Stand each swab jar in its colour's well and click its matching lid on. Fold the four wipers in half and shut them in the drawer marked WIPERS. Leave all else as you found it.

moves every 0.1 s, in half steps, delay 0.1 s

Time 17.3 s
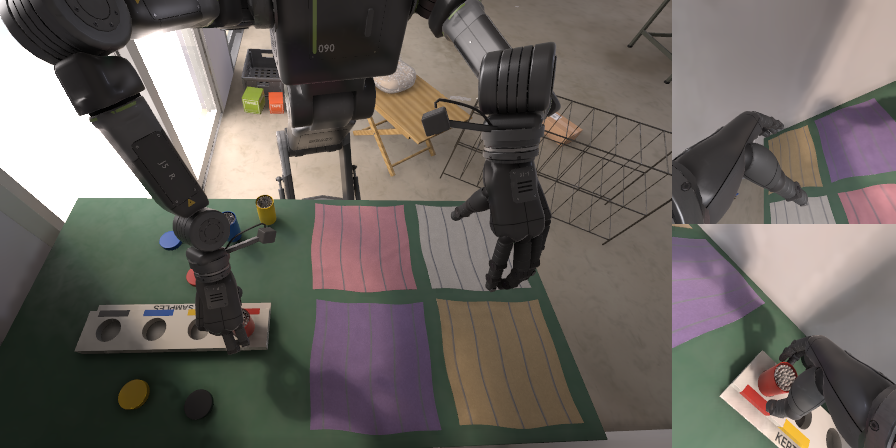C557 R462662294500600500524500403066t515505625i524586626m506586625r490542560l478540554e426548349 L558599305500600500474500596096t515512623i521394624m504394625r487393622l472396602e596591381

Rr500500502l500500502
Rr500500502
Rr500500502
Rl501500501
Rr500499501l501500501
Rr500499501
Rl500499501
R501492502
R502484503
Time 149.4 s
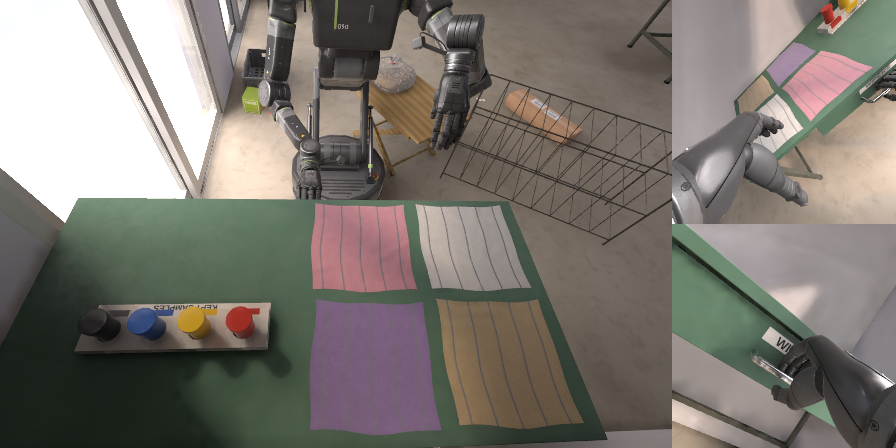C557 R496703391503565424502424435022t515529625i521566625m504565626r487566622l472569609e453683511 L573636415500600500511500599096t515512623i521394624m504394625r487393622l472396602e615640481

Rt500505500i500495500m500494500r500495500l500495500
Rt500505500i500495500m500494500r500495500l500495500
Rt500505500i500495500m500494500r500495500l500495500
Rt500505500i500494500m500494500r500495500l501495500
Rt500505500i500494500r500495500l501495500
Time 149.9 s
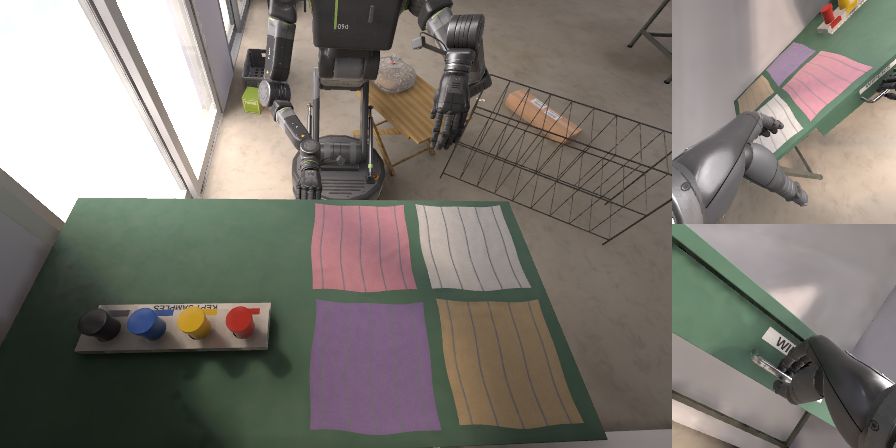C557 R496703391503565424502424435005t515537625i521558626m504555626r487558622l472560609e453683511 L573636415500600500511500599096t515512623i521394624m504394625r487393622l472396602e615640481

Rt500505499i500494499m500497499r500499500
Rt501516493i499492496m500495497r500497499l500499500
Rt504532484i499485492m501492495r501495498l501498499
Rt506541474i498479488m501489493r501493497l501497499
Rt506538476m501490494r501493497
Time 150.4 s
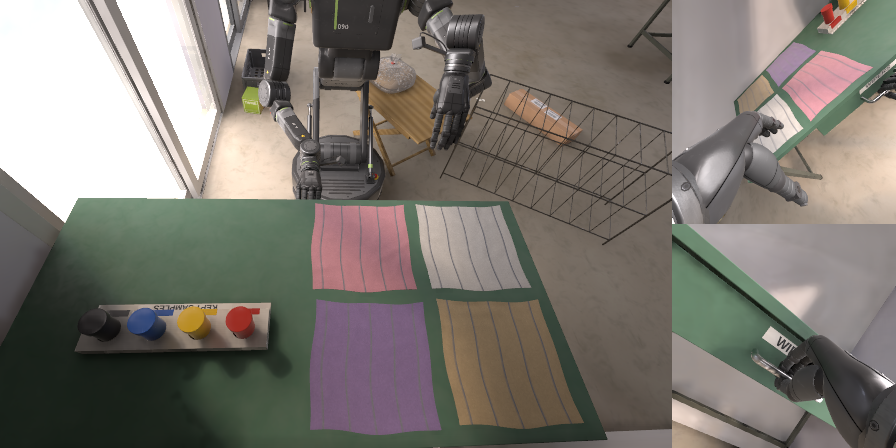C557 R496703391503565424503424435000t516542624i521553625m504550625r487555622l472558610e453683511 L573636415500600500511500599096t515512623i521394624m504394625r487393622l472396602e615640481

Rt505536477i497480490
Rt505535478m500492496l501494498
R500490507m499491495
R501490512
R500490520498502497500
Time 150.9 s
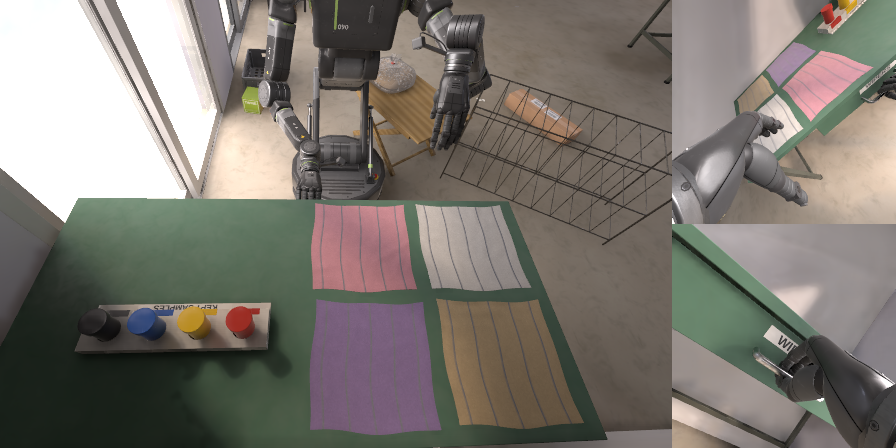C557 R496704390503565424504424435000t515544623i521552624m503548624r487553621l472559609e453683511 L573636415500600500511500599096t515512623i521394624m504394625r487393622l472396602e615640481

R499490530
R499490540
R498490546
R497490551
R498490556t506534479m503491494
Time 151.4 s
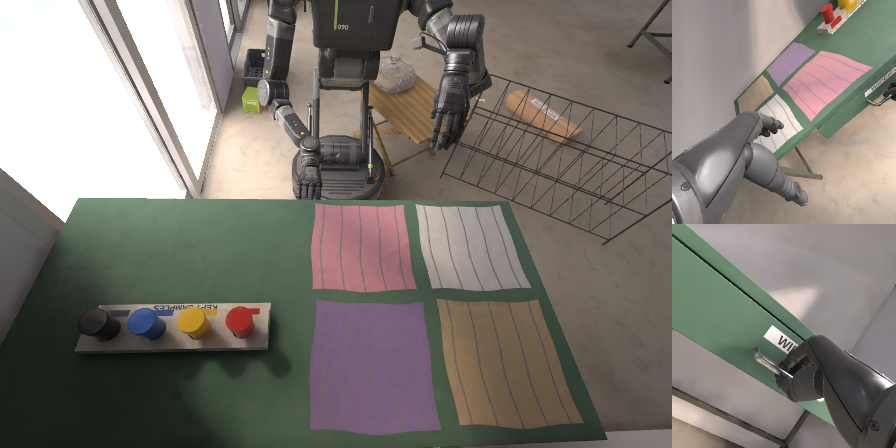C557 R496704396503565424503424435000t515544623i521552624m503548624r487553621l472559609e451685516 L573636415500600500511500599096t515512623i521394624m504394625r487393622l472396602e615640481

R497490558e479508540
R497490558
R497490558
R497490558
R497490558m503490494
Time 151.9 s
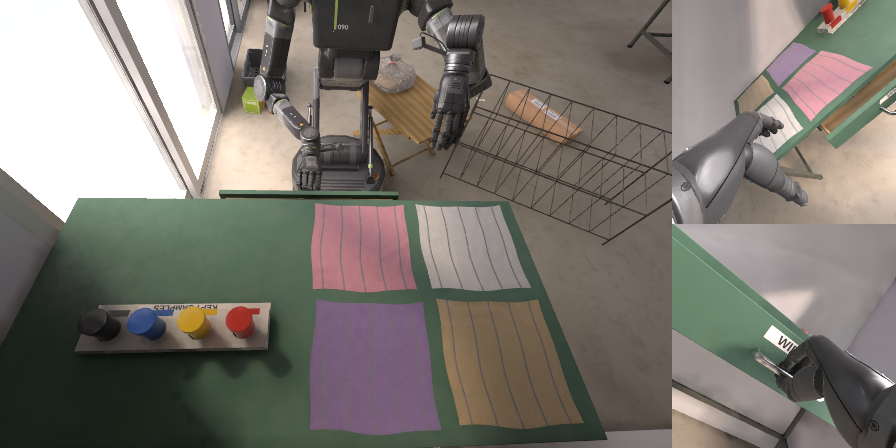C557 R495704409503565424503424435000t515544623i521552624m502547623r487553621l472559609e446687526 L573636415500600500511500599096t515512623i521394624m504394625r487393622l472396602e615640481

R497490558
R499490557
R499490557
R497490558e483500542
R497490558
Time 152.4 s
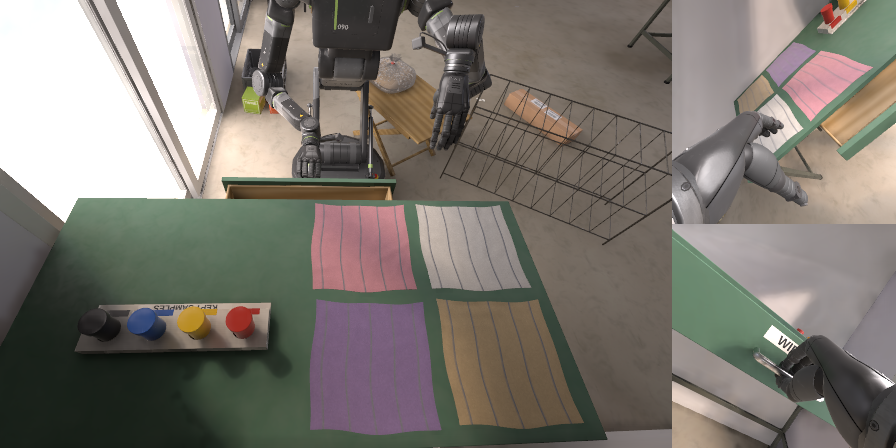C557 R495704421503565424503424436000t515544623i521552624m503547623r487553621l472559609e443688536 L573636415500600500511500599096t515512623i521394624m504394625r487393622l472396602e615640481

R499490557t505534480m502489493l501494498
R499490557
R500490554
R500490552
R500490544m501490494
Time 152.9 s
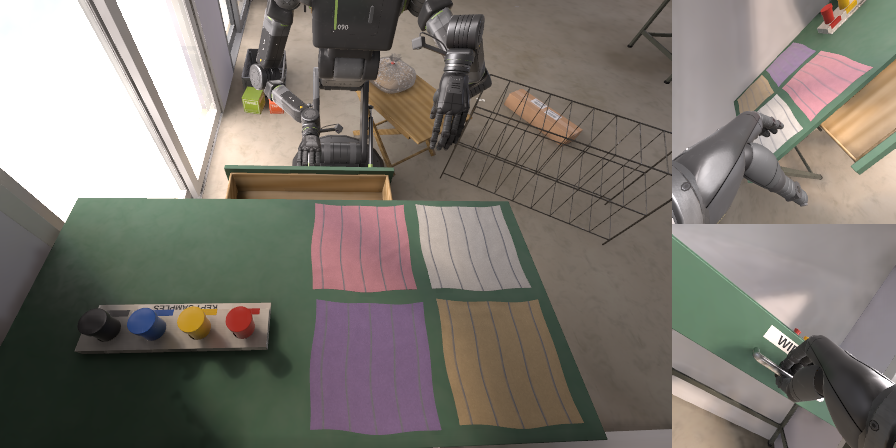C557 R494704433502565424503424436000t515544623i521552624m505547623r487553621l472559609e440687546 L573636415500600500511500599096t515512623i521394624m504394625r487393622l472396602e615640481

R500490537
R500490527
R500490520m502489492
hold
hold
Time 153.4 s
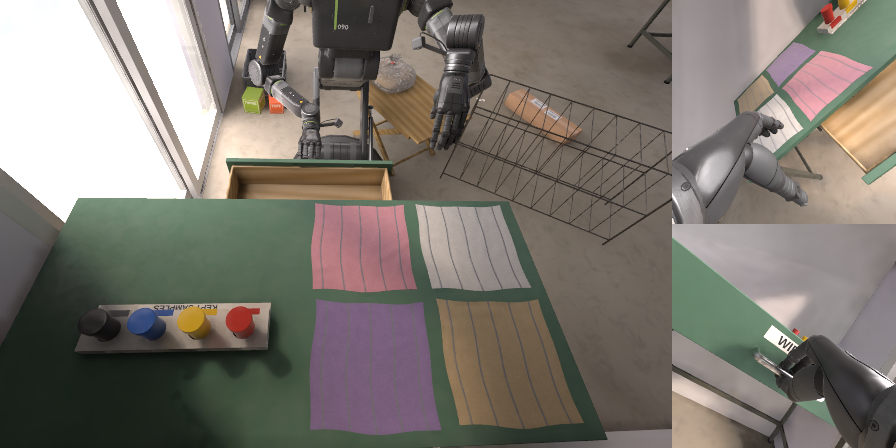C557 R494704440503565424503424436000t515544623i521552624m503547623r487553621l471559609e438686551 L573636415500600500511500599096t515512623i521394624m504394625r487393622l472396602e615640481

Rm501490494
Rm500491494
Rm501490493
hold
R501490509t505534481
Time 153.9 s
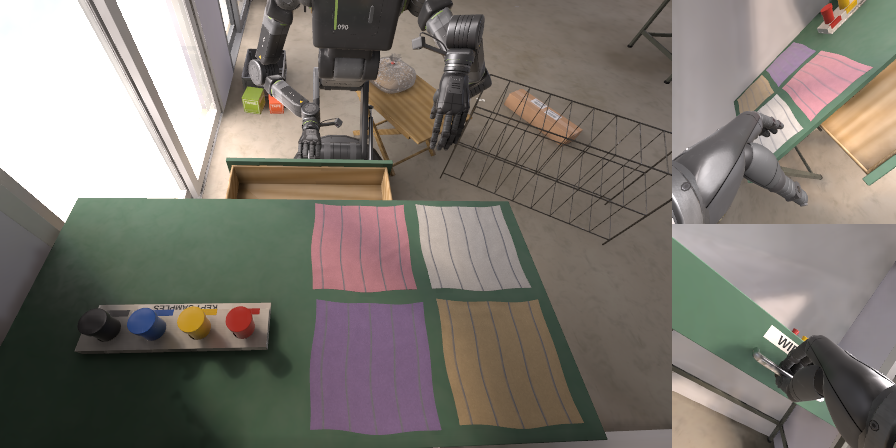C557 R494704440503565424503424435000t515544623i521552624m505547623r488553621l472559609e438686552 L573636415500600500511500599096t515512623i521394624m504394625r487393622l472396602e615640481

R502490513m501489493
R501490519
R500490524i498481490
R500490527m501490493e490494514
R500492532t504534480
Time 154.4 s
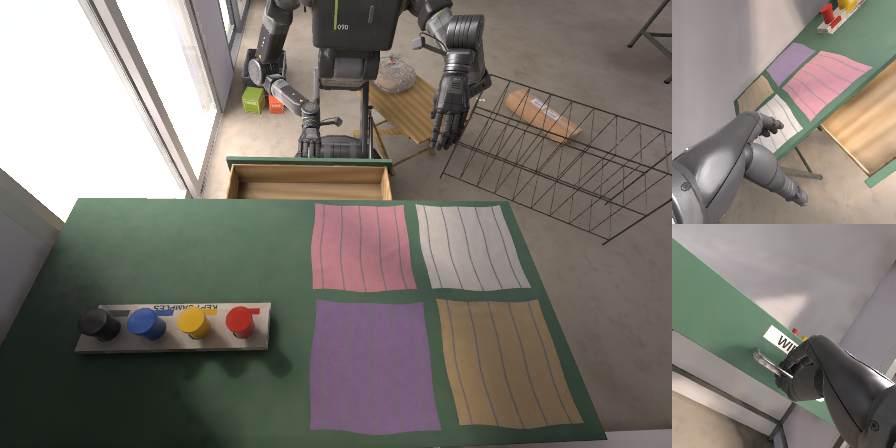C557 R494704442503565424503424436000t515544623i521552624m505547623r488553621l472559609e438686553 L573636415500600500511500599096t515512623i521394624m504394625r487393622l472396602e615640481

R500490534
R500490537m502488493
R500490537m502488492
R500490537
R501490539m501489493
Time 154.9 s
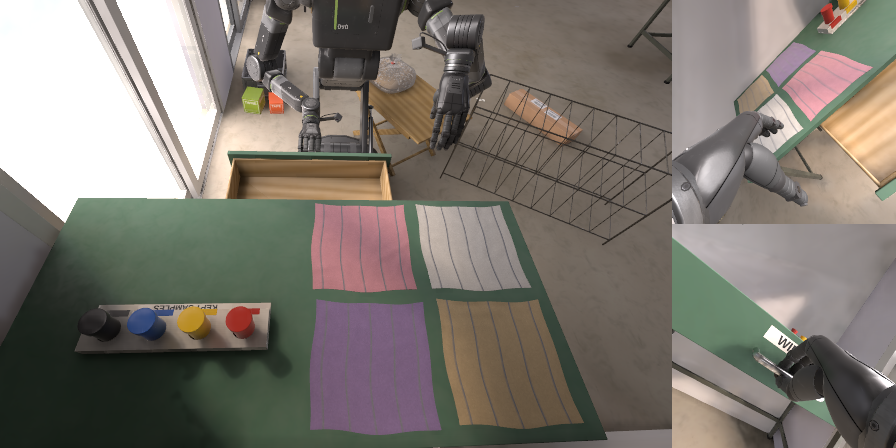C557 R493704448502565424503424436000t515544623i522551624m504546623r488552621l472559609e436684557 L573636415500600500511500599096t515512623i521394624m504394625r487393622l472396602e615640481

R501490539
R501490539
R501490536
R502490533
R501490529
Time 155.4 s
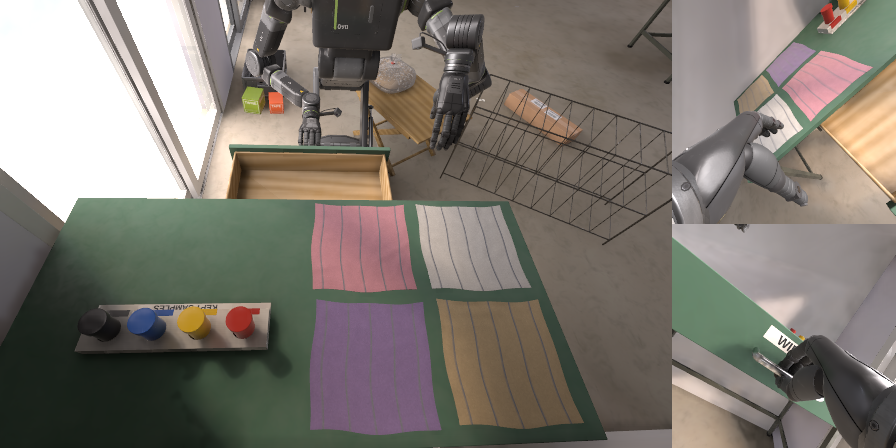C557 R493704456502565424503424436000t515544623i522551624m505546623r488552621l472559609e434683563 L573636415500600500511500599096t515512623i521394624m504394625r487393622l472396602e615640481

R501492526
R501492522t504533481m500490493l502493498
R503492518
R502492513
hold
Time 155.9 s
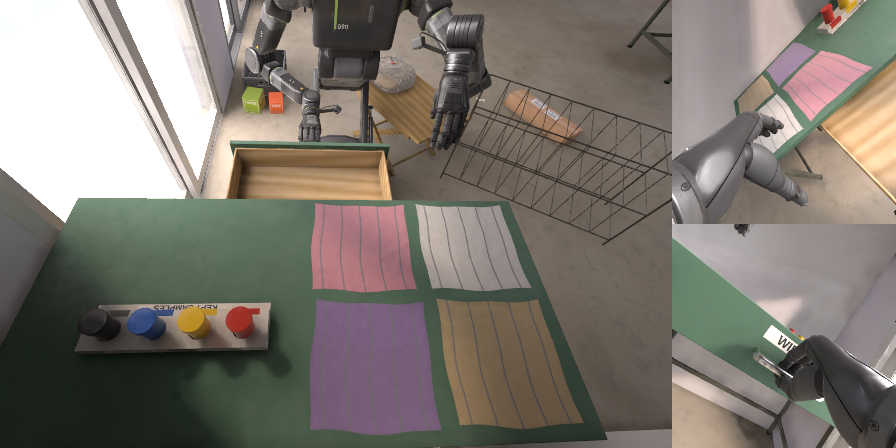C557 R493704460502564424503424436000t516544623i522551624m505546623r488552621l472559609e433681566 L573636415500600500511500599096t515512623i521394624m504394625r487393622l472396602e615640481

Rm500491494
hold
Rm500490493
Rt503525487i497486493m501491494r500497499l501496499
Rt501509496i499495498m500497498r500499500l501498500
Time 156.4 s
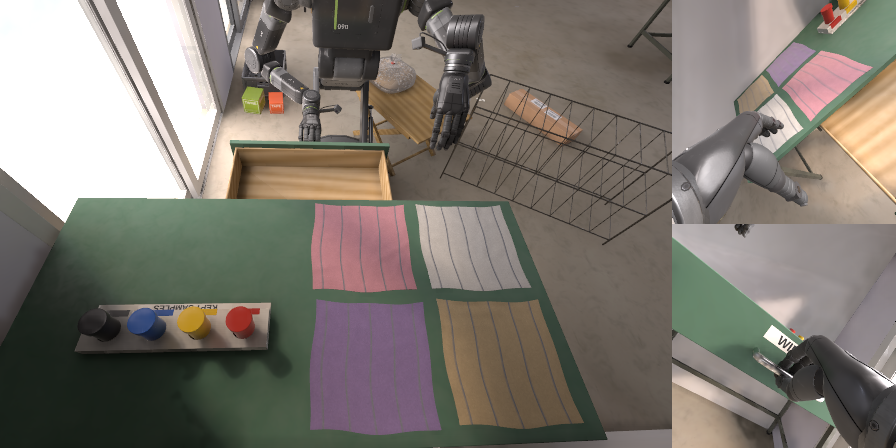C557 R493704460502564424503424436000t515544623i522551624m504546623r488552621l472559609e433681566 L573636415500600500511500599096t515512623i521394624m504394625r487393622l472396602e615640481

Rt500499500i502500500m499500500r500501500l500501500
Ri504500500m499501500r500501500l500501500
Rt500499500i501501500m500502500r500502499l500502500
Rt500499500i501502500m500502499r500502499l500502500
Rt500495500i501505500m500507500r500505500l500505500
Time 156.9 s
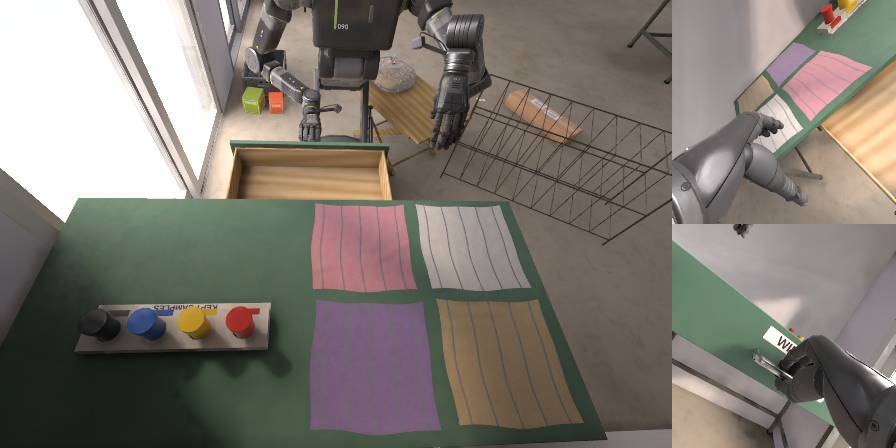C557 R493703460503564423502423436000t515541624i522554625m504550624r487555622l472561609e433681566 L573636415500600500511500599096t515512623i521394624m504394625r487393622l472396602e615640481

Rt500487500i500513500m500516500r500510500l500508500
Rt500481500i499518500m500524500r501516500l499513500
Rm501518500r501512500l500511500
Rt500492501i499506501m501507501r500508500l500506500
Rm500500501l501501500
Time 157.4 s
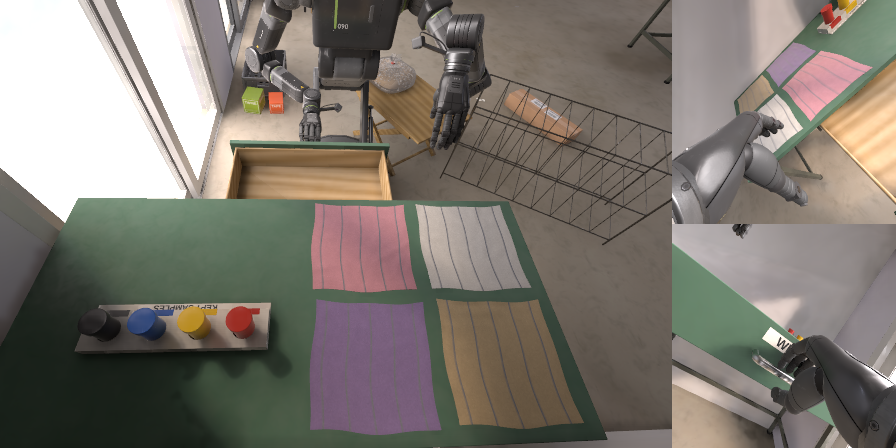C557 R493703461503564423502423436035t515523624i522572625m504574624r488571621l472575609e433681567 L573636415500600500511500599096t515512623i521394624m504394625r487393622l472396602e615640481

Ri499500500r500501500
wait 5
R500498500
hold
hold
R501494504t500495500i500505500m500505500r500505500l500505500 L500500500t500495501i500505501m500506500r500506500l500504502
R500490510t500493500i500507500m500507500r500507500l500507500 L499500498t500489501i500511501m500511500r500511500l500508504
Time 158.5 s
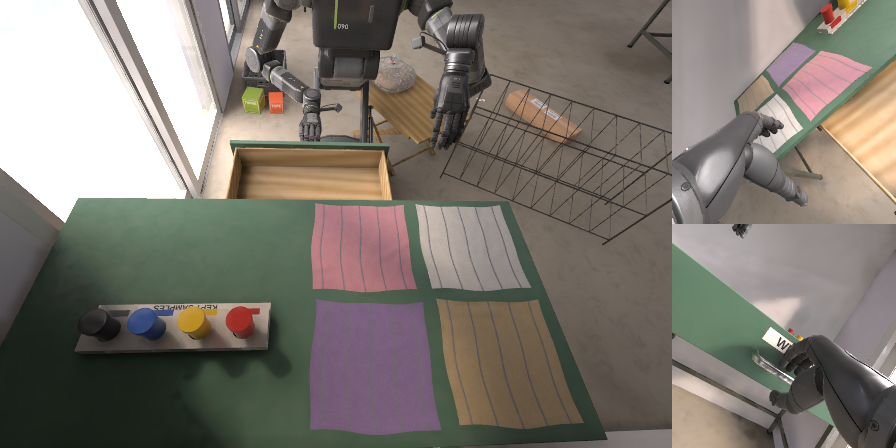C557 R493703461503564423502423436039t515520625i521573625m504574625r488574621l473576609e433681567 L573636415500600500511500599096t515512623i521395624m504394625r487393622l472396602e615640481

R500482520 L498502494t500488501i500513501m500512500r500512500l500507504
R498472528 L496504491t500487500i500512500m500512500r500512500l500505502
R500456532 L493508487500498500500t500488500i500511500m500512500r500512500l501506503
R504440527 L491510484t500489500i500510500m500512500r500512500l501508503
R507426507497500500500e498498501 L492512481500498503500t500489500i500505500m500503500r500506500l500510502
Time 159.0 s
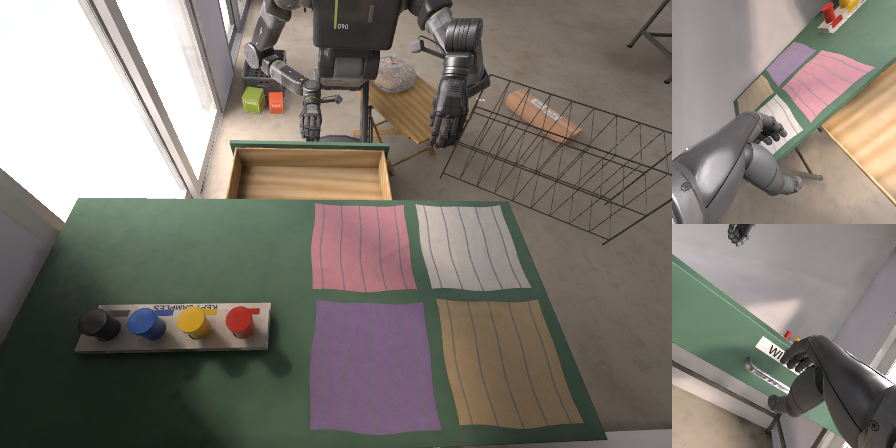C557 R493696466503564423502423436052t515514625i521580625m504581625r488581621l473583609e432679571 L572638413500600500510500599063t515492624i521415626m504414625r488414622l472407608e614641481

R510414490e506510484 L493514476500498503500t500499500i500501500m500501500r500501500l500505501
R511408477496500501500 L493518473t500497500i500503500m500502500r500501500l500505500
R513410474 L489520471500498500500t501483497i500511499m500508499
R514416461500500500500 L489516471500496503500t499500500i500501500m500502500l500501500
R516426447504500499500e533532415 L487516472t500505500r500501500l499500500
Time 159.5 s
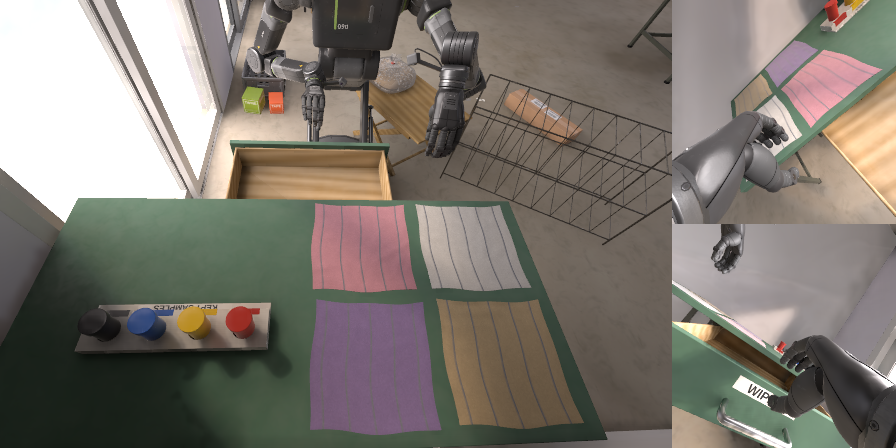C557 R496675463503563422502422437052t515513625i521580625m504581625r488581621l473583609e435682567 L570642406499600500509500600040t516478623i521425625m504422625r488418622l473417609e611641480

R516444430508498501500e534530390 L490518473498496501500l500500499
R517464417513498501500e536524378 L490520473498498501500l500501500
R515478408517500500500e539516376 L490520473500498503500t500501500
R513482405520500500500e539504376 L489516471500498503500
R514484406520500500500e537492380 L490516473
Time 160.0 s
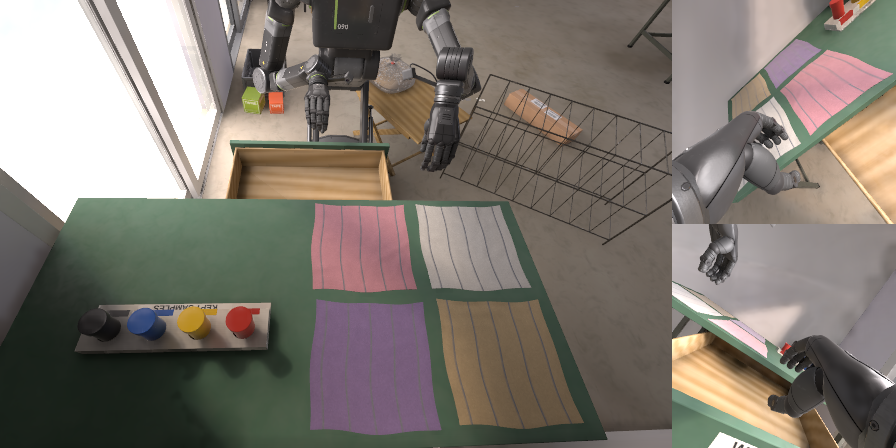C557 R500665443503571429502429429052t515513625i521580625m504581625r488581621l473583609e444688541 L567647399497600500506500600052t515486624i521420626m504419625r488419622l472417609e607642478

R513486407523498501500 L489516474498496501500
R511486406526498499500 L490516473498496501500
R510486404530498498500e534462382 L489516474
R510488404533498498500e515444376 L489518474501498502500
R509488403534498500500e507432379 L490518473500496503500
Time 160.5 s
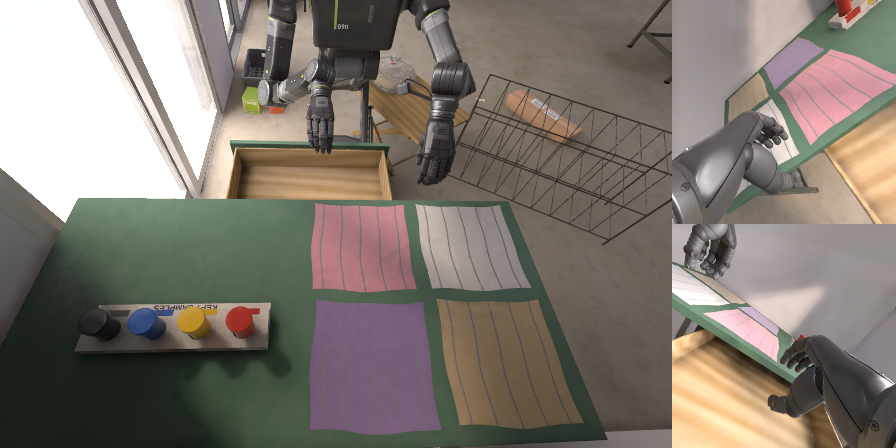C557 R503663420504585447503447415052t515513625i521580625m504581625r488581621l473583609e453683512 L564652392496600500504500600052t515487624i521420626m504419625r488419622l472418609e602641476

R507490404534498500500e502420386 L490518473
R509490403535498497500e512414396 L490516475498498501500
R507490404535496497500e506402402 L491514477498498501500
R509492405535496497500e509392410 L491512477
R505492410533498498500e520396422 L492512479500498500500
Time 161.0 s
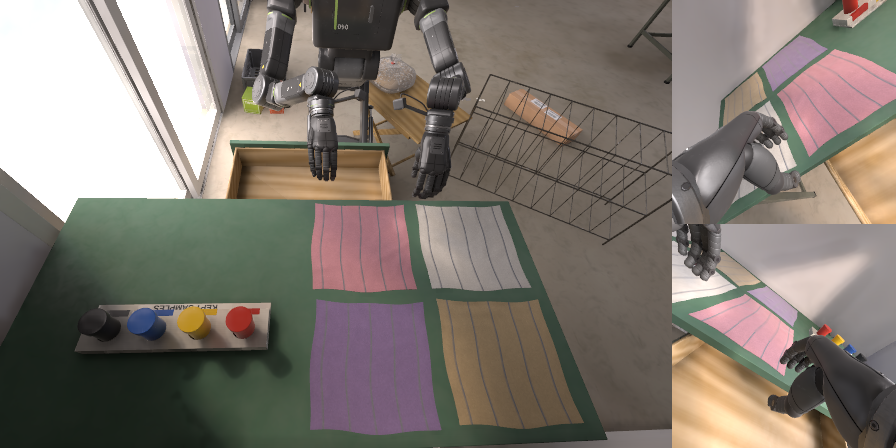C557 R506661396506597476506476403052t515513625i521580625m504581625r488581621l473583609e455663484 L562657385494600500501500600052t515487624i521420626m504419625r488419622l472418609e598640474

R505494420529500499500 L493510483500498500500
R506496437523498498500 L493508487
R505496452516498498500 L497506492498498501500
R502498469512500499500 L497502495
R502498482507500500500
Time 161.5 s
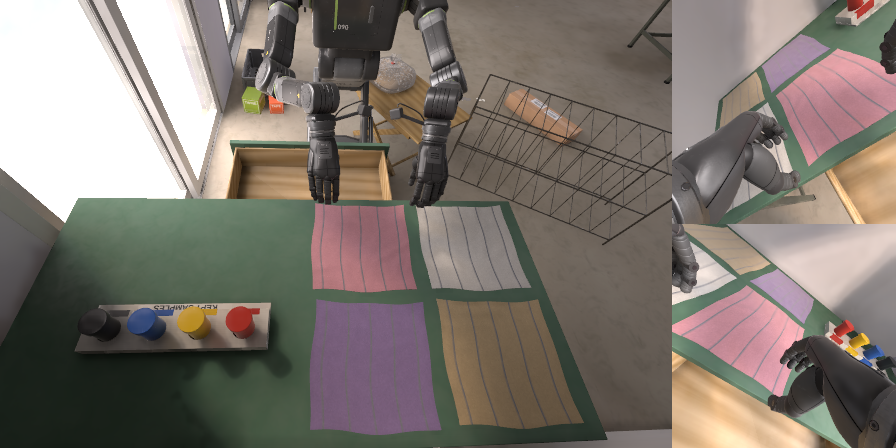C557 R507660380507600498507498400052t515513625i521580625m504581625r488581621l473583609e463642469 L560660380494600500500500600052t515487624i521420626m504419625r488419622l472418609e594638473

R499498491 L497498500
hold
hold
hold
hold
B504499500
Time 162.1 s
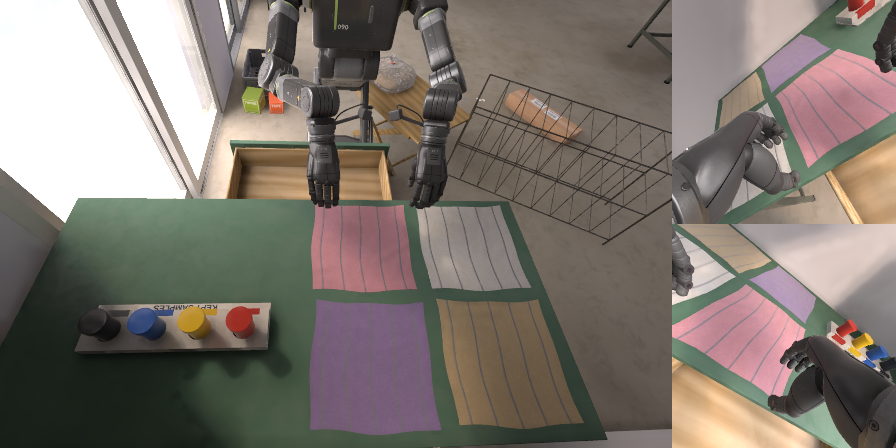C557 R507660378507600501507500400052t515513625i521580625m504581625r488581621l473583609e465638468 L560660380493600500500500600052t515487624i521420626m504419625r488419622l472418609e594638473

B513496500
B527492500
B539489500
B546487499
B548486499
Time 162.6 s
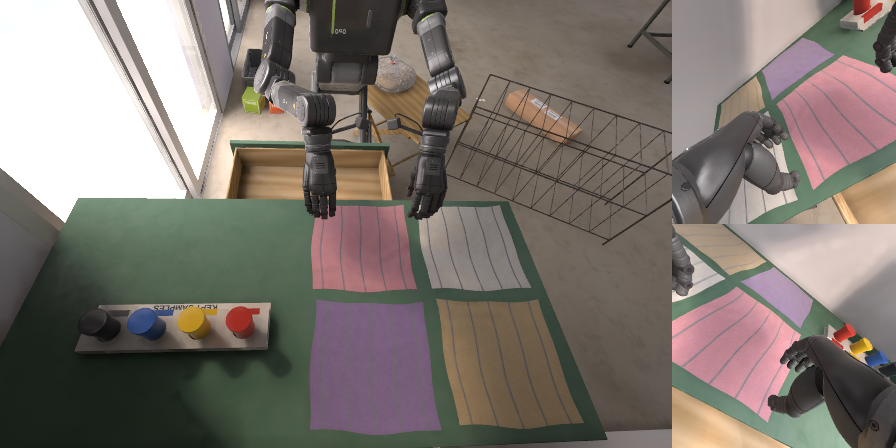C557 R504660367507600500507500400052t515513625i521580625m504581625r488581621l473583609e463638458 L557660368493600499500501600052t515487624i521420626m504419625r488419622l472418609e591638463

B544486500
B535489500
B523493500
hold
hold
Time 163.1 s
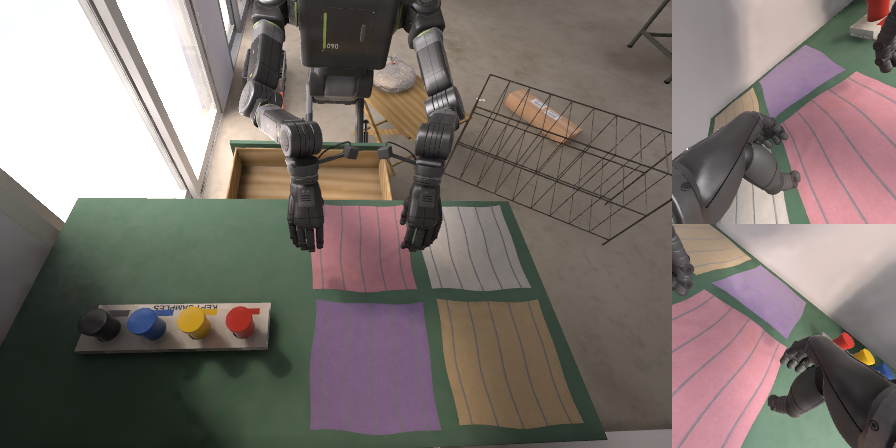C557 R498661347507600501507500400052t515513625i521580625m504581625r488581621l473583609e457638438 L551660349494600500500500600052t515487624i521420626m504419625r488419622l472418609e586638443

hold
hold
hold
hold
hold
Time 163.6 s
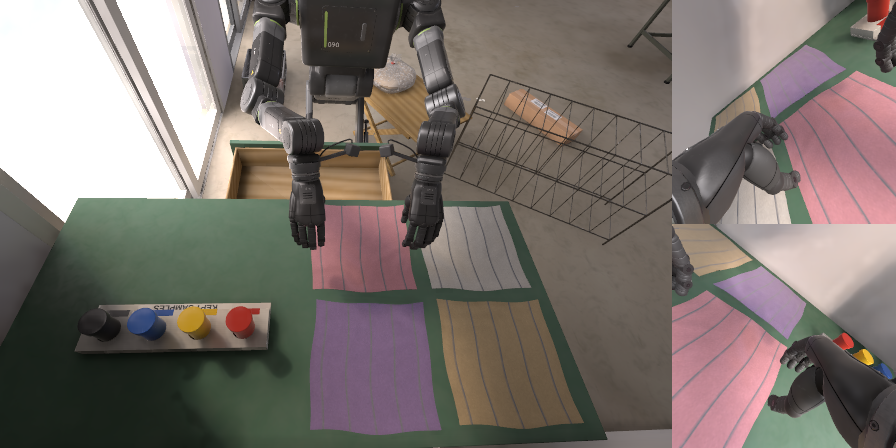C557 R499660348507600501507500400052t515513625i521580625m504581625r488581621l473583609e458638438 L552660350493600500500500600052t515487624i521420626m504419625r488419622l472418609e586638443

hold
hold
hold
R500502503 L500502503
R502506503 L500506503
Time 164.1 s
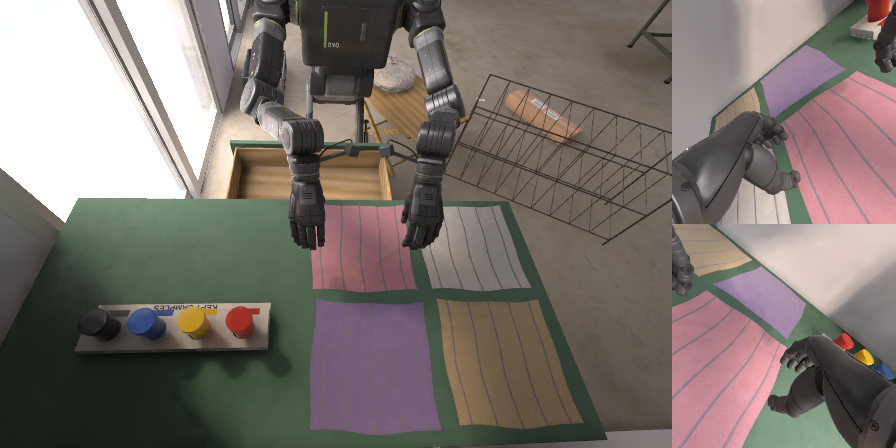C557 R499660348507600500507500400052t515513625i521580625m504581625r488581621l473583609e458638438 L552660350493600500500500600052t515487624i521420626m504419625r488419622l472418609e586638443

R503514505 L502514503
R506522508 L503522505
R507532510 L505534507
R507536510 L505538507
R506534508 L505534507
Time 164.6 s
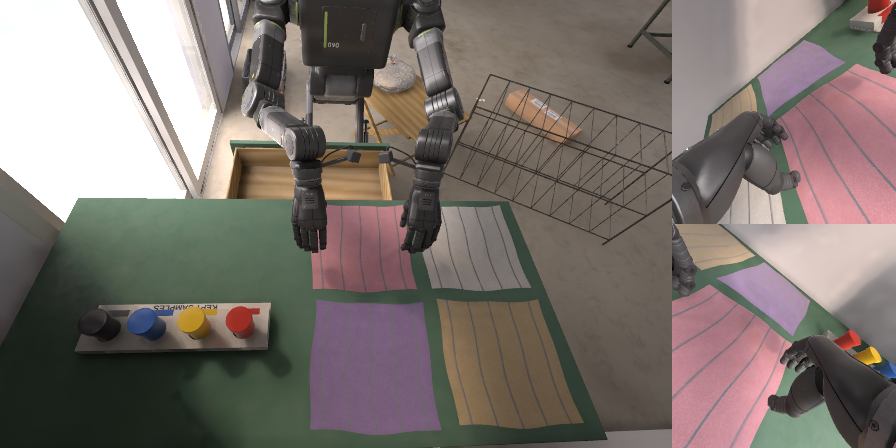C557 R500666349507600501507500400052t515513625i521580625m504581625r488581621l473583609e458641439 L553666351493600500500500600052t515487624i521420626m504419625r488419622l472418609e586641444

R502530506 L502530506501500502500
R501522504 L501522504
R500516503 L500518503
R500514503 L498512501
R500512503 L498510501
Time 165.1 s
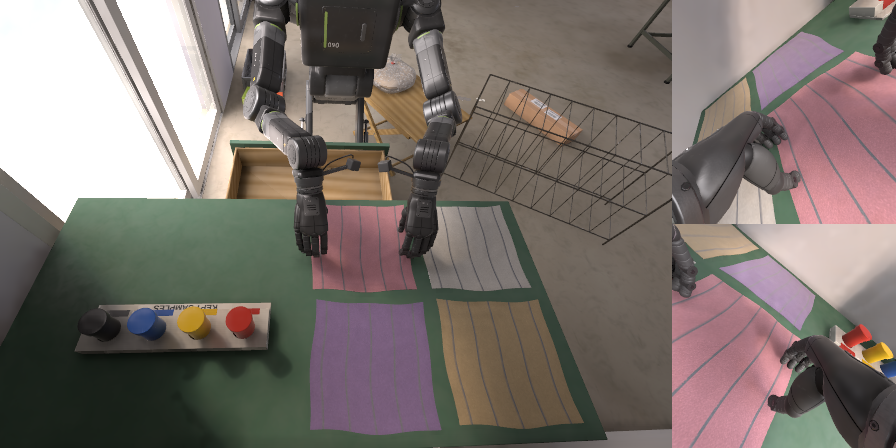C557 R501673350507600501507500400052t515513625i521580625m504581625r488581621l473583609e458645441 L553673351493600500500500600052t515487624i521420626m504419625r488419622l472418609e587645446

R498510501 L501508502
R498506501 L501506502
R500506503 L500506503
R500508503 L500506503
hold
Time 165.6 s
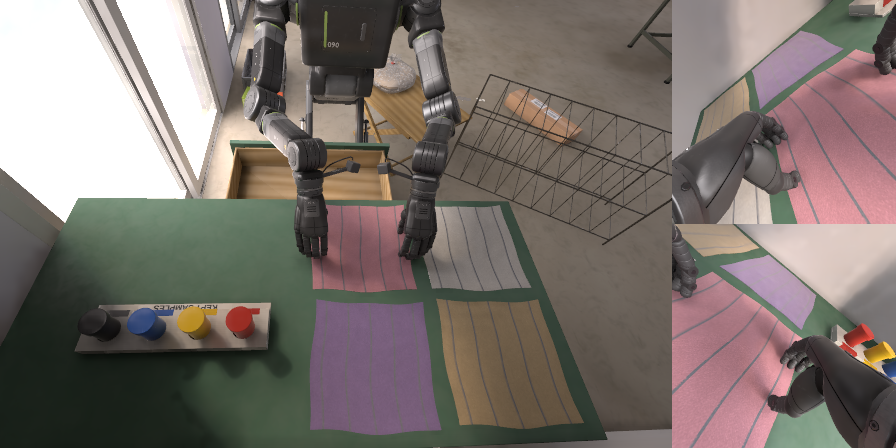C557 R501674350507600500507499400052t515513625i521580625m504580625r488581621l473583609e458646441 L553674351493600499500501600052t515487624i521420626m504419625r488419622l472418609e587646446

Lm500500501
hold
Rt501500499 Lm500501501
hold
Rt500506500i500495500m500496501r500495500l500496500 Lt500495500i500505499m500505500r500505500l500504500
Rt500505500 Li500505500
R498506504t500505500i500495500r500495500l500496500 Lt500495500i500505500r500505500l500504500
Rt500504500i500495500m500500501r500495500l500496500 Lt500496500i500504500m500499500r500505500l500504500
Rt500504500m500501500r500495500l500496500 L501506504t500496500i500505500m500499500r500505500l500504500
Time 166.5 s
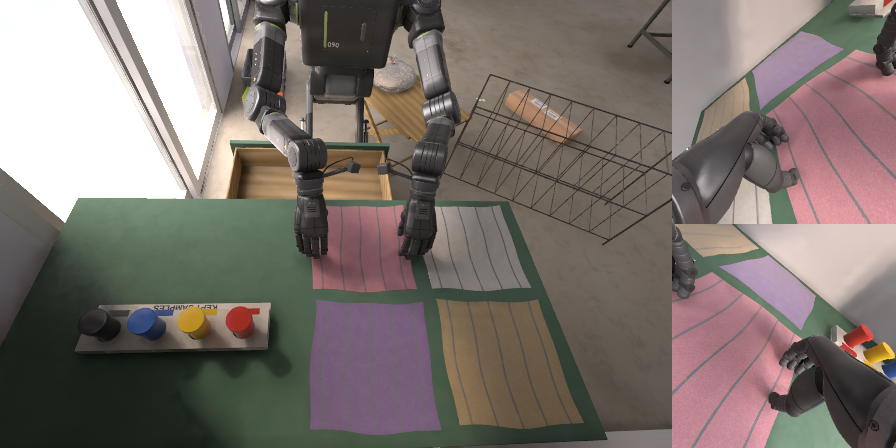C557 R501674350507600499507499400044t515518624i521575625m504579625r488576621l473579609e458646441 L553674351493600499500501600045t515483624i521425625m504421625r488424622l472422609e587646446

Rt500504500i500496500r500495500l500496500 Lt500496500i500505500r500505500l500504500
Rt500504500i500496500r500495500l500496500 Lt500496500i500505500r500505500l500505500
Ri500496500r500495500l500496500 Lt500496500i500505500m500500501r500505500l500505500
Rt500504500i500496500r500495500l500496500 Lt500495500i500505500r500505500l500505500
Rt500505500i500496500m500500501r500495500l500495500 Lt500494500i500505500r500505500l500505500
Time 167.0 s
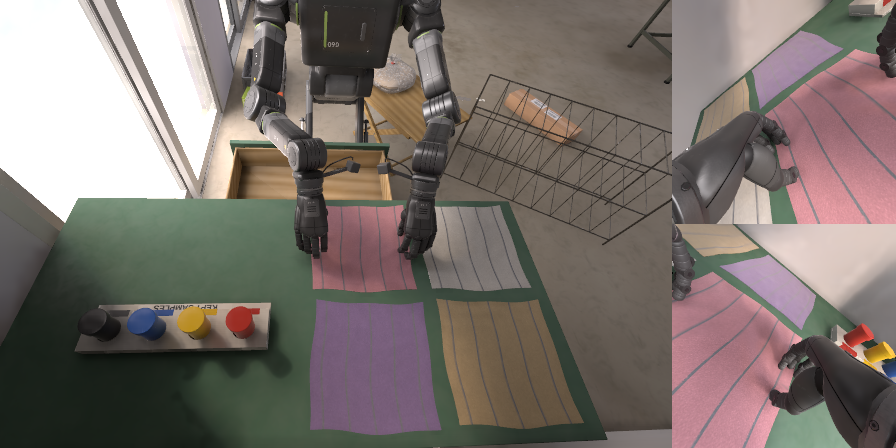C557 R501674350507600499507499400039t515521624i521568625m504580625r488568621l473572609e458646441 L553674351493600500500500600040t515481625i521432625m504419625r488432622l472429609e586646446

Ri500496500r500495500l500495500 Lt500494500i500505500r500505500l500505500
Rt500506499i500496500r500495500l500495500 Lt500494500i500505500r500505500l500506500
Rt500506499i500496500r500495500l499495500 Lt500493499i500505500r500505500l500506500
Rt500505500i500496500r500495500l499495500 Lt500497499i500505500r500505500l500506500
Rt500504500i500495500r500495500l500495500 Li500505500r500505500l501506500
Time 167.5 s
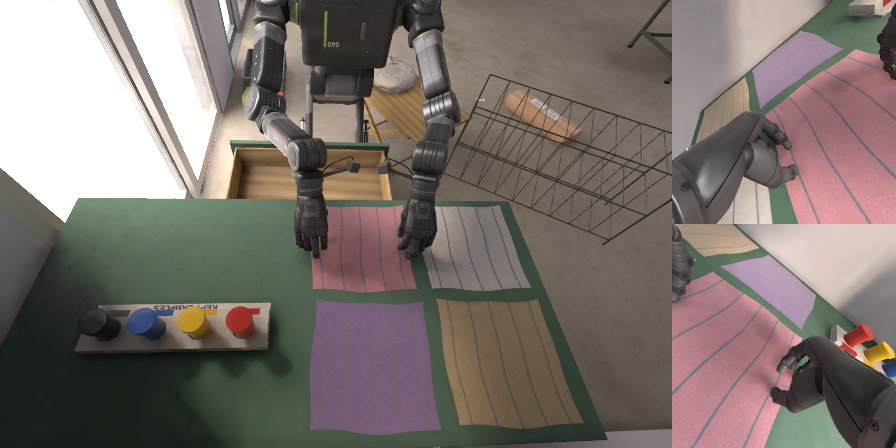C557 R501674350507600499507499400030t515526624i521562625m504580625r488560621l473564609e458646441 L553674351493600500500500600032t515477625i521440625m504419625r488440622l472438609e586646446

Rt500504500i500495500r500495500l500494500 Li500506500m500499500r500505500l501506500
Rt500505500i500495500r500495500l500494500 Li500506500r500505500l500506500
Rt500505500i500495500r500495500l500494500 Li500506499r500506500l500506500
Rt500505500i500495500r500495500l500494500 Li500506499r500506500l500506500
Rt500507500i500495500r500495500l500494500 Lt500491498i500505498m500502500r500491500l500493500
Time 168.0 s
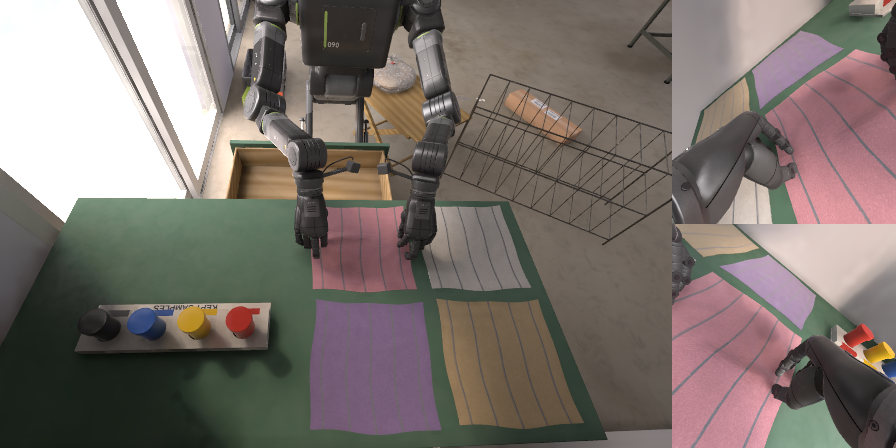C557 R501674350507600499507499400023t515530625i521555626m504580625r488552622l472555610e458646441 L553674351493600499500501600025t515475624i521449626m504420625r488448622l472447610e586646446

Rt500507499i500494499 Lt502474492i499512494m500507499l500489499
Rt500505499i500498499m500499500r500505500l500501500 Lt504461483i498518490m500512498r500492500
Rt501522493i499491496m500494499r500511500l500511500 Lt505466482i497518490m500513498r500499500l500496500
Rt504536484i498484492m500489498 Lt506470484i497520490m500511499r500502500l500501500
Rt506541476i498479489m501486497 Lt503511506i500499501m500499502r500506500l500505500
